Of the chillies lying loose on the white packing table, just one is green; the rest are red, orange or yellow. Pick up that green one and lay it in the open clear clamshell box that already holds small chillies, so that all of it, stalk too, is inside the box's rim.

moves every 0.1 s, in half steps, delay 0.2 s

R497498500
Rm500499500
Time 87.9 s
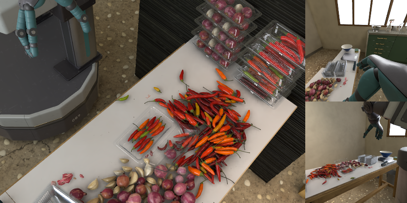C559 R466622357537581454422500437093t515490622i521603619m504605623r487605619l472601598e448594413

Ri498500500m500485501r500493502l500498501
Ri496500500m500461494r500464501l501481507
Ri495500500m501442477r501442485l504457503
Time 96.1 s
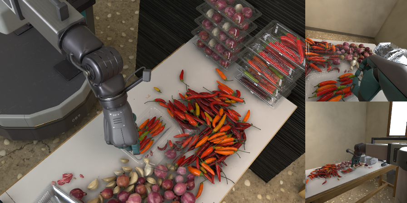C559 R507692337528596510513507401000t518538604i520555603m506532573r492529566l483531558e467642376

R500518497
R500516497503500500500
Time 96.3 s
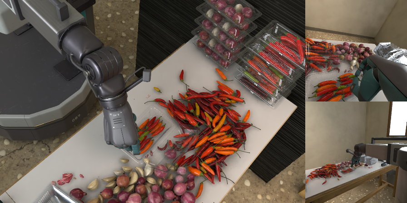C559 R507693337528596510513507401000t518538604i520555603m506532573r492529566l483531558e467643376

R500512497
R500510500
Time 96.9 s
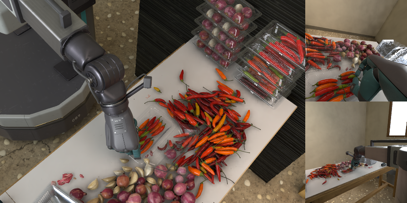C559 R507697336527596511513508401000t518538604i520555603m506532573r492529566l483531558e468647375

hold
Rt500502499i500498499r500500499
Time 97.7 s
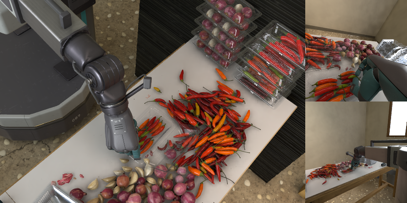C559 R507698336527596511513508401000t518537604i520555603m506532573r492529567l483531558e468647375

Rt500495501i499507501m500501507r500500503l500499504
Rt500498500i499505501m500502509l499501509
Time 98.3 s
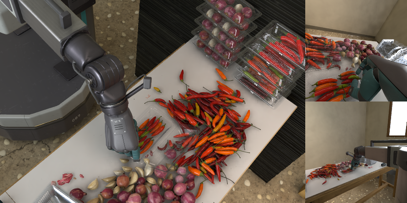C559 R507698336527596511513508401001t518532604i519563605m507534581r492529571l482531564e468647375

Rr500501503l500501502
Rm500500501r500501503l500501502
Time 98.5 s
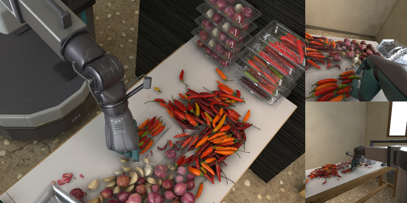C559 R507698336527596511513508401002t518532604i518563605m507536585r492530573l482531566e468647375

R500490500t500497500i500503501r500501503l501501502
R498478501t499493500i499507501l501501502
R496462501t499491501i498510500
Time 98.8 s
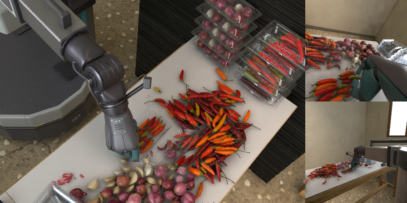C559 R507698336527596511513508401002t518532604i518563605m507536586r492531576l481532568e468647375

R494446502t499490503i498511500
R491434507t499490502i499510501l500500501
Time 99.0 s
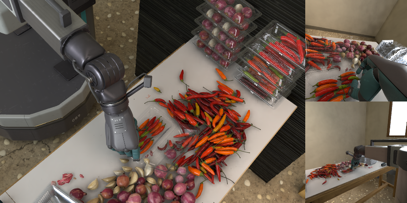C559 R507696336527596511512508401006t518529604i518566605m507536587r491531577l482532569e468645375

R485426514
R479426519i499504501l500500501
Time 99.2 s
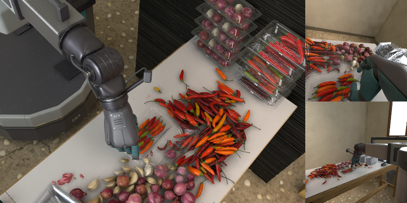C559 R507690336527596511512508401016t517523605i517573605m507536587r491531578l482533569e467641376

R474430525
R473440527
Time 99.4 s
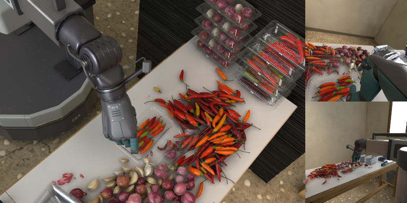C559 R505682338527596511512508401024t516518606i516579606m507536587r491531578l482533570e466634377

R476456521t500499500
R484474512
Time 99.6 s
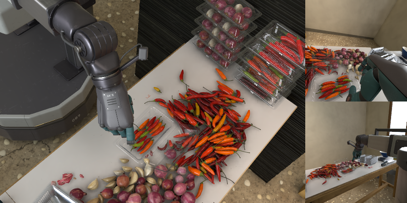C559 R503674341527596511512508401026t516517607i516580606m507536587r491531578l482532570e463627380

R492490506
hold
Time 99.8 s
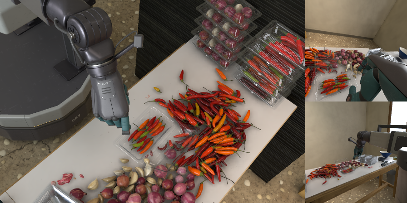C559 R500669343527596511512507401026t516516607i516580607m507536587r491531578l482532570e461623382

hold
R499498498
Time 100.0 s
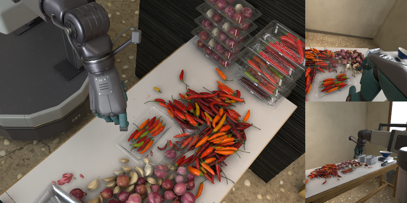C559 R499668344527596511512508401027t516516607i516580607m507536587r491531578l482532570e460622383

hold
hold
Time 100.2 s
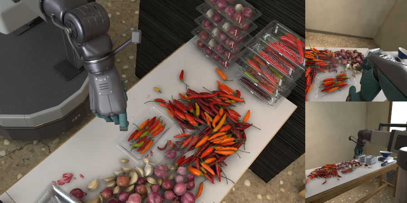C559 R499668344527596511513508401027t516516607i516580607m507536587r491531578l482532570e460622383

hold
hold
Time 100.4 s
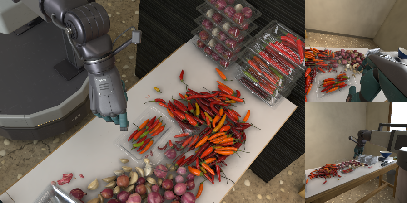C559 R499668344527596511513508401027t516516607i516580607m507536587r491531578l482532570e460622383

hold
hold
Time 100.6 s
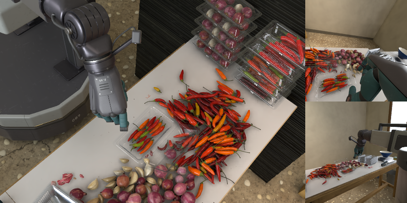C559 R499668344527596511513508401027t516516607i516580607m507536587r491531578l482532570e460622383

hold
hold
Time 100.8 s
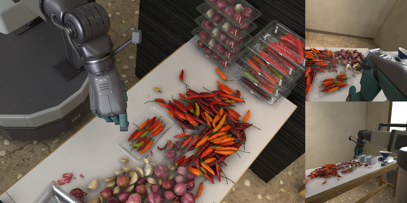C559 R499668344527596511513508401027t516516607i516580607m507536587r491531578l482532570e460622383

done
